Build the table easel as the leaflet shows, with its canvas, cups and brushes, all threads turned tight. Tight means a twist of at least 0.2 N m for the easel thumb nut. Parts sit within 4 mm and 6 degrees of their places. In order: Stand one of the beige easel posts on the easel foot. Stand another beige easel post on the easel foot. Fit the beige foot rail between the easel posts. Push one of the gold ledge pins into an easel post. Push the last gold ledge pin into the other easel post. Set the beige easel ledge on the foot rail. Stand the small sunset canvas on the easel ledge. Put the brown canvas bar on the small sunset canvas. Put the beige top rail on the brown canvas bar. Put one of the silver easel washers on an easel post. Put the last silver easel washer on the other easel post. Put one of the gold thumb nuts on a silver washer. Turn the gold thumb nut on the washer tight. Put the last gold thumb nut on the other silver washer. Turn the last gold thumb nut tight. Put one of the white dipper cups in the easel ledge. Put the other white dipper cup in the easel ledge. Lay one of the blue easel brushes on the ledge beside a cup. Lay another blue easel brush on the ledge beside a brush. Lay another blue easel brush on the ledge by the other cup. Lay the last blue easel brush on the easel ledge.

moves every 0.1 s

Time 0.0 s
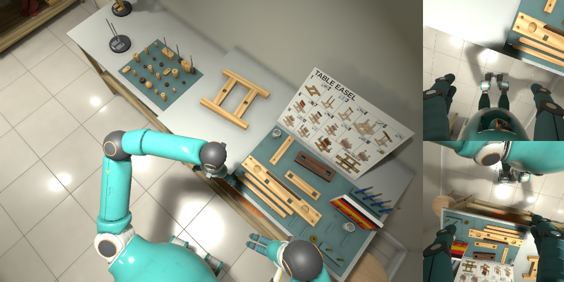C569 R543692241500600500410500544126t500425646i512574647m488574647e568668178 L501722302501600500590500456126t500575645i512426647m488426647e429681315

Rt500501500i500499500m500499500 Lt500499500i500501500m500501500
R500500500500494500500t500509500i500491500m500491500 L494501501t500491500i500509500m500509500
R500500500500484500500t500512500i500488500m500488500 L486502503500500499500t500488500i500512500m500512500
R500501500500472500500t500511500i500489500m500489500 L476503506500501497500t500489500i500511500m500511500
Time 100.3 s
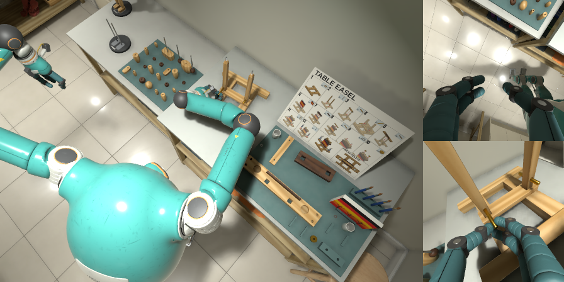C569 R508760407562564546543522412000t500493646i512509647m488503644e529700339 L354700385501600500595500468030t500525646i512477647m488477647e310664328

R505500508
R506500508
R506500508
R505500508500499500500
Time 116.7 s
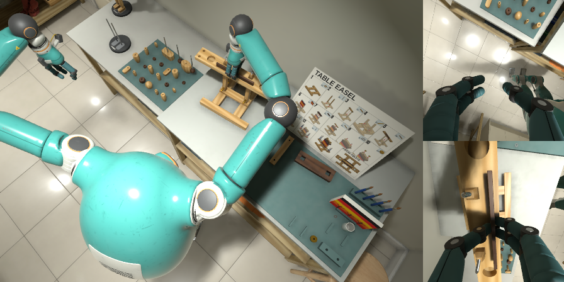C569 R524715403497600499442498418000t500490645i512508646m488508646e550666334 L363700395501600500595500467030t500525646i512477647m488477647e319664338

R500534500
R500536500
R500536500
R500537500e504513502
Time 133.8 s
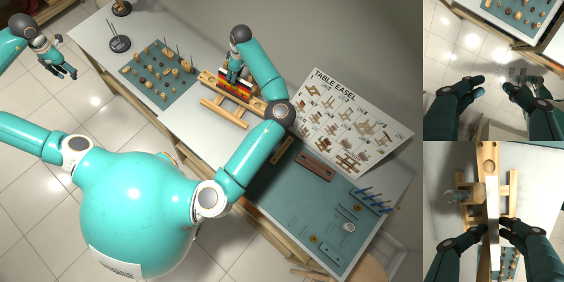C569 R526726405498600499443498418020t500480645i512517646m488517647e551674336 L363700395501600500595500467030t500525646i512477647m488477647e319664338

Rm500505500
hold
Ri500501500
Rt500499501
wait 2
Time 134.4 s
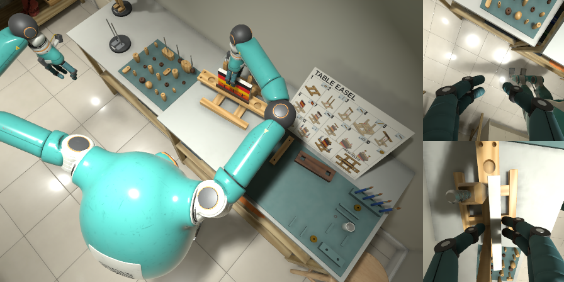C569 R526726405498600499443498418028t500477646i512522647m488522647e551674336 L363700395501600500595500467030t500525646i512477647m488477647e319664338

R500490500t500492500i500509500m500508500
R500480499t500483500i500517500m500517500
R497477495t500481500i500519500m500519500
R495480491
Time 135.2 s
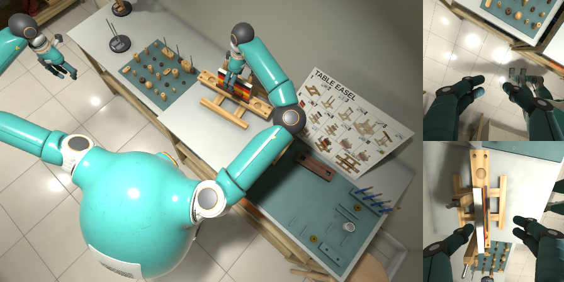C569 R524714393494600501449498414067t500457646i512541647m488542647e556669330 L362700395501600500595499467030t500525646i512477647m488477647e319664338

R514503453505488509500
R521507451505487510500e538506443
R527511453504489509500
R532515457503491507500
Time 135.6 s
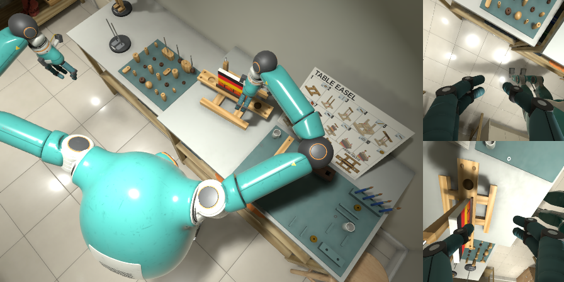C569 R533717373481598507464500407067t500457646i512542647m488542647e572671306 L363700394501600500595499467030t500525646i512477647m488477647e319664338

R536518462503493505500
R539519467502496503500
R541520470
R542521472
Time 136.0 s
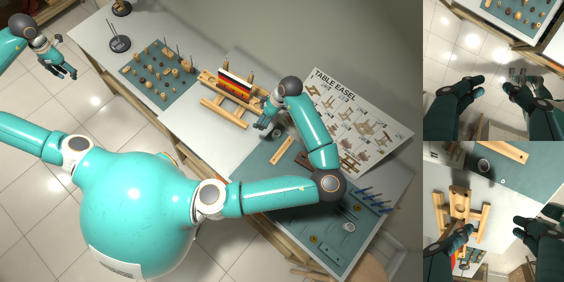C569 R550725359477597509469501405067t500457646i512542647m488542647e579674284 L363700394501600500595499468030t500525646i512477647m488477647e319664338

R543522474499502499500
R543522475498503498500
R543522476498504497500
R543522476498505496500
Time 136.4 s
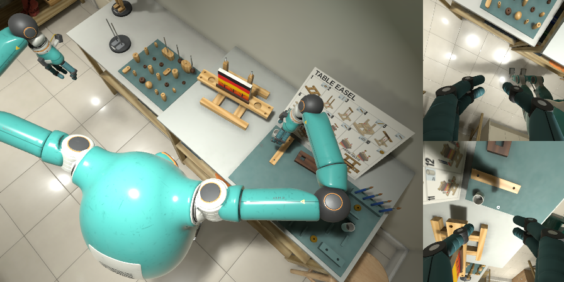C569 R569735347481598508465500406067t500457646i512542647m488542647e579675271 L363700395501600500595499468030t500525646i512477647m488477647e319664338

R544522476498506495500
R543522476497507495500
R543521476497507495500
R543521475497507495500
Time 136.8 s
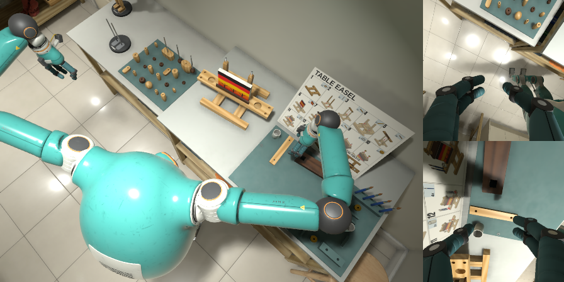C569 R588744336488599505456499410067t500457646i512542647m488542647e578674263 L363700395501600500595499467030t500525646i512477647m488477647e319664338

R542522475497508494500
R542522475497508494500
R539521476497508494500
R535519478497507495500
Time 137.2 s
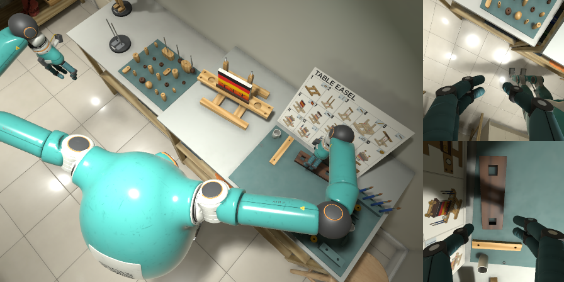C569 R606753325497600501445499416067t500457646i512542647m488542647e577674261 L363700395501600500595500467030t500525646i512477647m488477647e319664338

R526516483498505496500
R516513489499503497500
R507513494499502498500
R502513498
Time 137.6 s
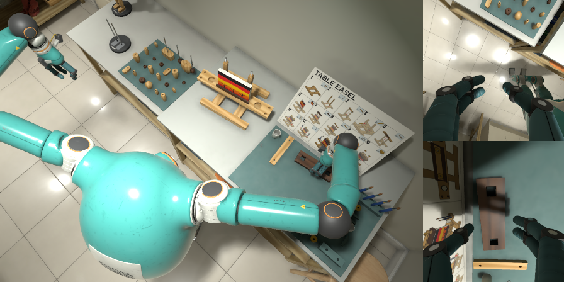C569 R612759321500600499442500419067t500457646i512542647m488542647e577675261 L363700394501600500595500468030t500525646i512477647m488477647e319664338

R500508501
hold
R500500500
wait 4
R500507500
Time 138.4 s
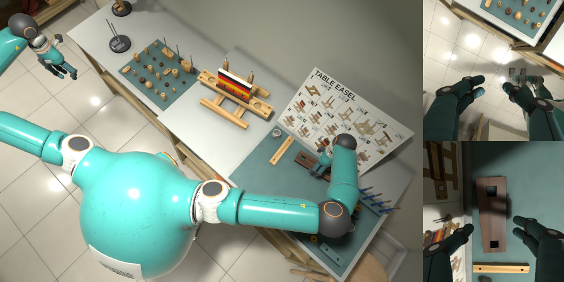C569 R612760321501600499442500419067t500457646i512542647m488542647e578676261 L363700395501600500595500467030t500525646i512477647m488477647e319664338

R500513500
R500515500
R500513500
R500512500
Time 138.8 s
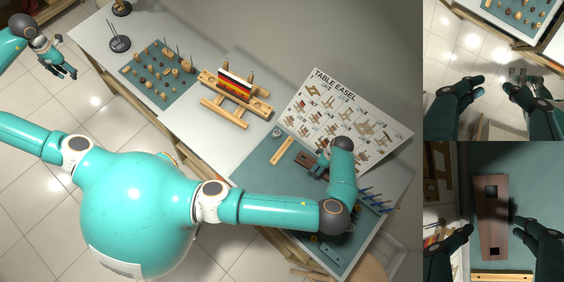C569 R612765321501600499442500419067t500457646i512542647m488542647e578677263 L363700395501600500595500467030t500525646i512477647m488477647e319664338

R500510500
R500506500
hold
hold
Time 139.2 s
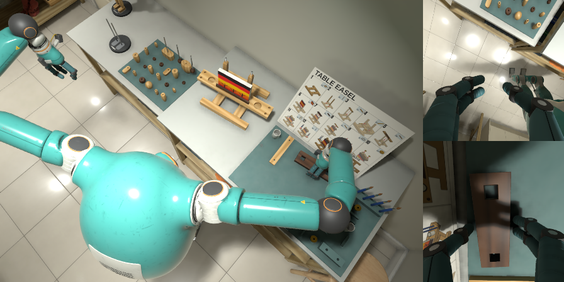C569 R612769321501600499442500419067t500457646i512542647m488542647e579678264 L363700395501600500595500468030t500525646i512477647m488477647e319664338

hold
Rt500505500i500495500m500495500
hold
Ri500495500m500495500
Rt500505500i500495500m500495500
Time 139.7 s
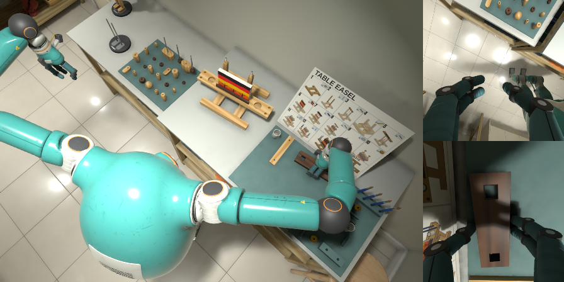C569 R612769321501600499442500419059t500461646i512537647m488538647e579678264 L363700395501600500595500468030t500525646i512477647m488477647e319664338

Rt500505500i500495500m500495500
Rt500505500i500495500m500495500
Rt500500499i500495500m500495500
Rt500505499i500497500
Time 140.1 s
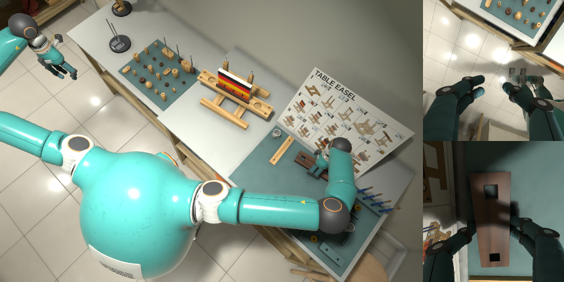C569 R612769321501600499442500419053t500463646i512534647m488533647e579678264 L363700395501600500595500468030t500525646i512477647m488477647e319664338

Rt500514497i500491498m500491498
Rt500524494i500486497m500486497
Rt500524493i500484496m500484496
Rt500524494i500482496m500482496
Rt500523494
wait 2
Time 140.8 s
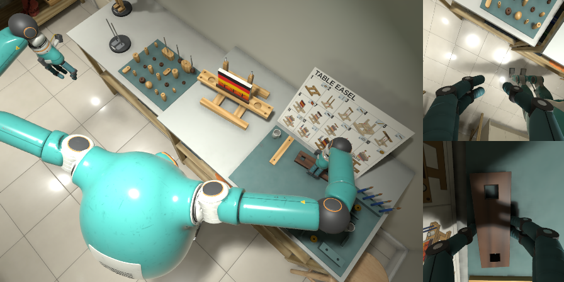C569 R612769321501600499442500419050t500466645i512533647m488533647e579678264 L363700395501600500595500467030t500525646i512477647m488477647e319664338

R499492501500500501500
R498484502
R494480507501500500500
R487479512501500500500
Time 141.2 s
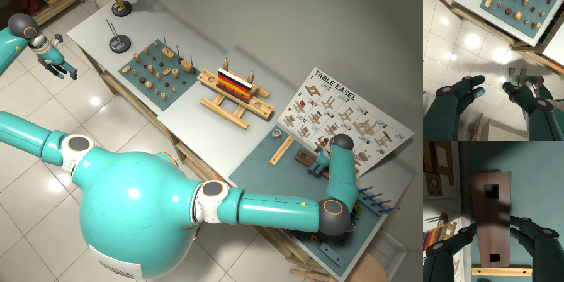C569 R610762323500600500442500419050t500466645i512533647m488533647e578677263 L363700394501600500595500468030t500525646i512477647m488477647e319664338

R479475520502499501500
R473472525503499502500
R470470528503499502500
R468469528502499502500
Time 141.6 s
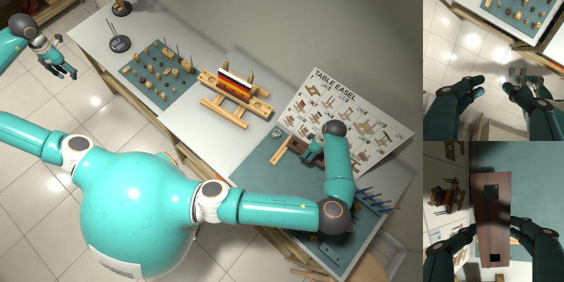C569 R600752332498600503443502418050t500466645i512533647m488533647e578675263 L363700395501600500595500468030t500525646i512477647m488477647e319664338

R467470528502498502500
R467470528503498502500
R467469528503499503500
R466469527503499503500
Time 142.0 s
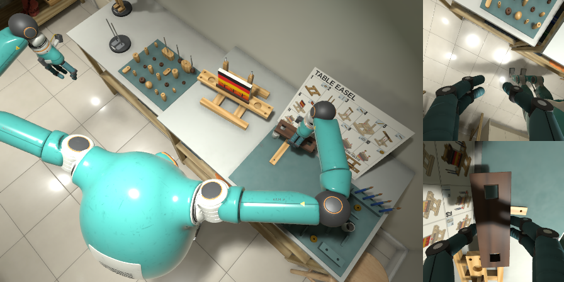C569 R586739345495600507444503417050t500466645i512533647m488533647e579676268 L363700395500600500595500467030t500525646i512477647m488477647e319664338

R466470527503498502500
R467470526
R466469525502499502500e500498524
R466468525503499502500
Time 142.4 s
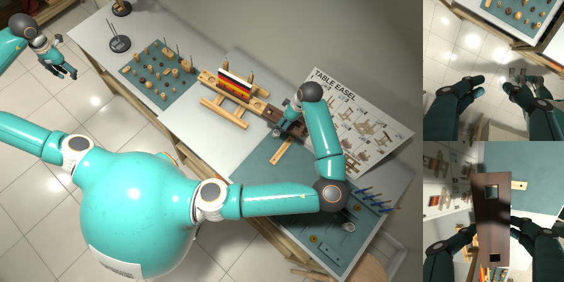C569 R569724358491599511446505416050t500466645i512533647m488533647e579676277 L363700395500600500595500467030t500525646i512477647m488477647e319664338

R466468525502499501500
R466469526501499501500
R466470527
R466471527
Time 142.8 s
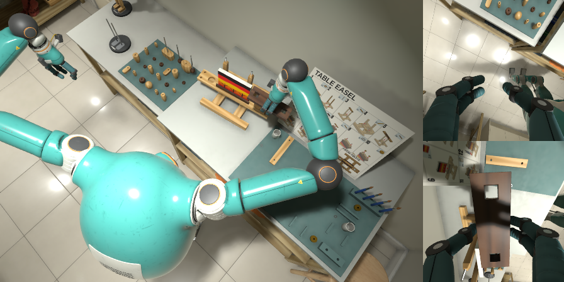C569 R554711370490599512447505415050t500466645i512533647m488533647e578675292 L363700395500600500595500468030t500525646i512477647m488477647e319664338

R466472529499500499500
R467473532498501499500
R468477537498501498500e475488549
R469481540497501497500e468485551
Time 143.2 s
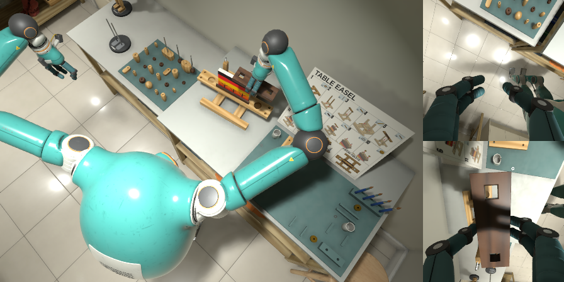C569 R540701384492599509446503416050t500466645i512533647m488533647e569671312 L363700395500600500595500467030t500525646i512477647m488477647e319664338

R471486543496502496500e461479548
R474489544495503496500e455477544
R479493541496502496500e454482540
R483497536497501496500e457491534
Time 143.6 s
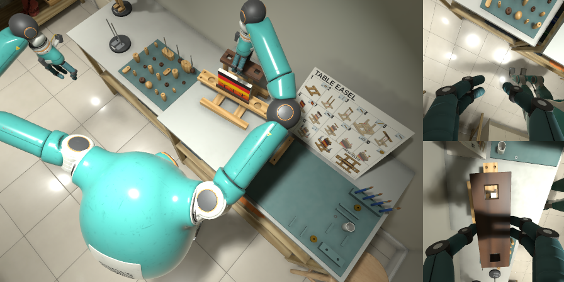C569 R530697402497600502444500417050t500466645i512533647m488533647e551663332 L363701395500600500595500467030t500525646i512477647m488477647e319664338

R489500526498501497500
R494502515
R499509507
R500511502
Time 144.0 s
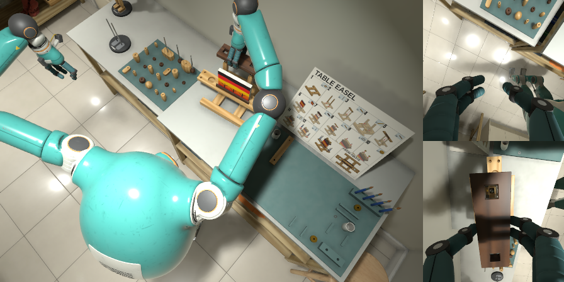C569 R528698408499600500443500418050t500466645i512533647m488533647e541663339 L363700395501600500595500467030t500525646i512477647m488477647e319664338

R500508500
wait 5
R500500500
hold
hold
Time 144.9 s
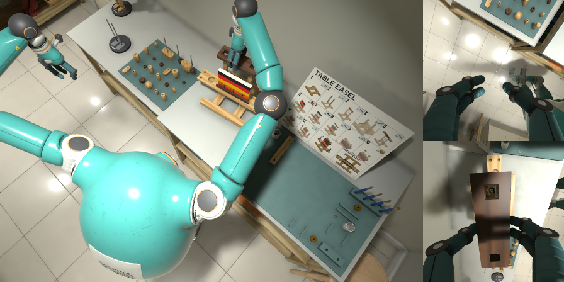C569 R528700408499600501443500418050t500466645i512533647m488533647e542664339 L363700395501600500595500468030t500525646i512477647m488477647e319664338

R501504500
R501508499499500500500
R501512499
R500514500
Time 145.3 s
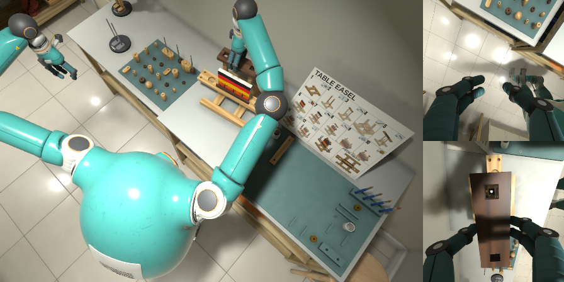C569 R528703408499600500443499418050t500466645i512533647m488533647e543665339 L363700395501600500595500468030t500525646i512477647m488477647e319664338

R500515501
R500514500
R500513500
R500511500
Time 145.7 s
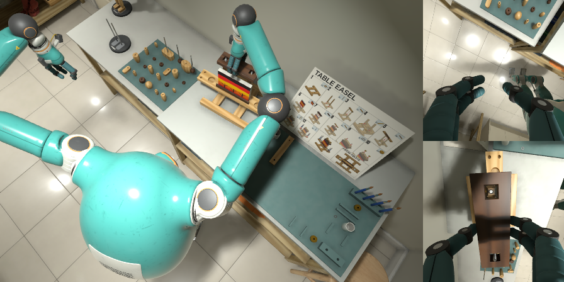C569 R528709408499600499443499418050t500466645i512533647m488533647e545668339 L363700395501600500595500467030t500525646i512477647m488477647e319664338

R501510500
R501510500
R500511500
R500512500
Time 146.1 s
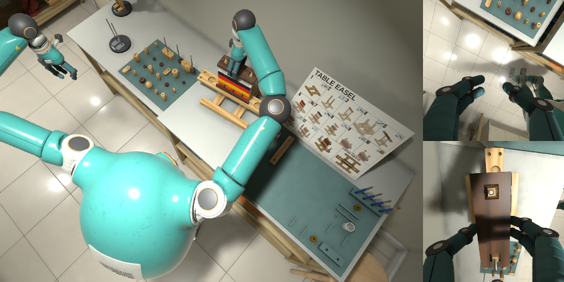C569 R528714408499600500443499418050t500466645i512533647m488533647e547670339 L363700395501600500595500468030t500525646i512477647m488477647e319664338

R500512500
R500511500
R500507500
hold
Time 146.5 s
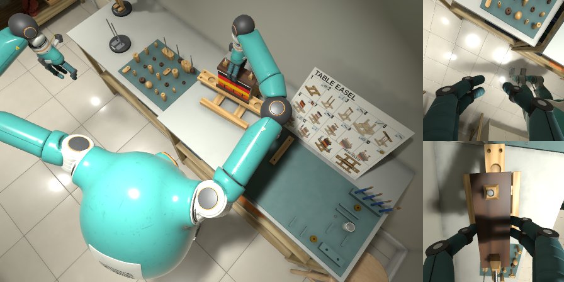C569 R528719408499600500443499418050t500466645i512533647m488533647e548672338 L363700395501600500595500467030t500525646i512477647m488477647e319664338

hold
Rt500512498i500491498m500491498
Rt500501500i500499500m500499500
Rt500499500i500502500m500502500
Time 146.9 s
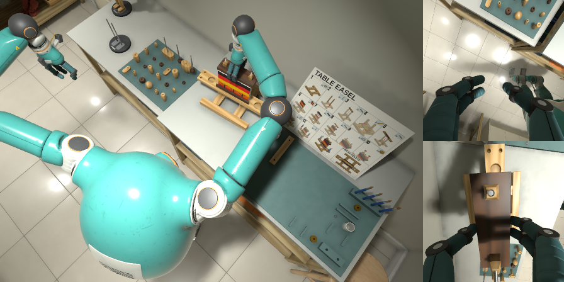C569 R528719408499600500443499418052t500464646i512534647m488534647e548672338 L363700395501600500595500468030t500525646i512477647m488477647e319664338

Rt500497500i500503500m500503500
Rt500497500i500504500m500504500
Rt500494500i500506500m500507500
Rm500505500
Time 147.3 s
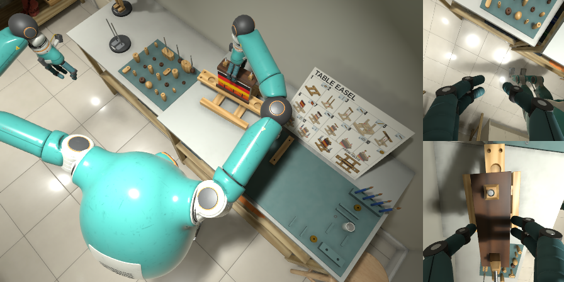C569 R528719408499600500443499418062t500460645i512539647m488539647e548672338 L363700395501600500595500467030t500525646i512477647m488477647e319664338

hold
Rt500499500
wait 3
R500491500500500501500
R500482500500499501500
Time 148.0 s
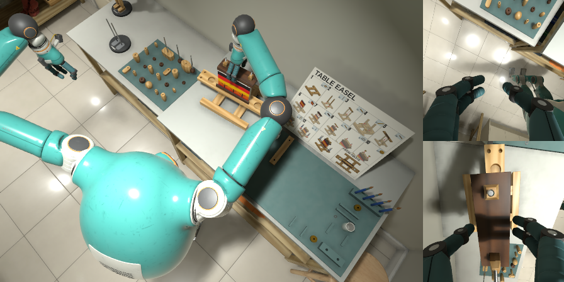C569 R528717408499600499443499418065t500458645i512541647m488541647e548672338 L363700395501600500595500467030t500525646i512477647m488477647e319664338

R500481497500495501500
R500487490500490502500
R501489477500483505500
R503489465500478507500
